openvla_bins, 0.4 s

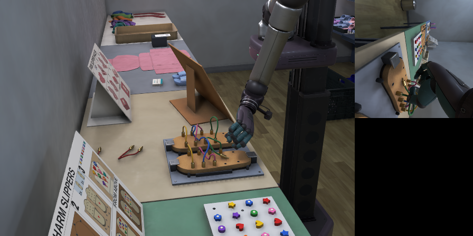R 172 91 1253, -70 71 11, 24 38 -89, 12, tips 17 28 106, 17 66 108, 7 44 74, -10 40 66, -21 39 59. Base. Camera 689, -4 -91 -42

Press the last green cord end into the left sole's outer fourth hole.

137 129 120 135 163 116 33 128 128 128 128 128 128 128 128 128 128 128 128 128 128 128 128 128 128
